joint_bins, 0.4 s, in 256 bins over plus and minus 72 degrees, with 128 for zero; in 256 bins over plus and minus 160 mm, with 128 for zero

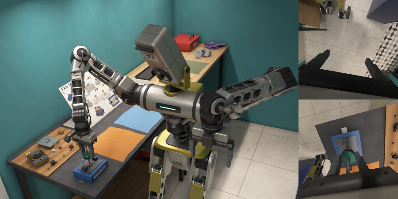R joints -14 133 -10 132 -69 44 35, 302 -339 113, 1 0 -100, 0 -100 0, 42. L joints -16 134 36 107 134 -89 37, 364 270 335, 0 0 -100, 0 100 0, 110. Torso joints 428. Base. Camera 1102 480 970, -76 -44 -47, -47 88 -7

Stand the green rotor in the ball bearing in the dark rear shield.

127 128 128 128 127 127 129 79 128 128 128 128 128 128 128 255 128 128 128 128
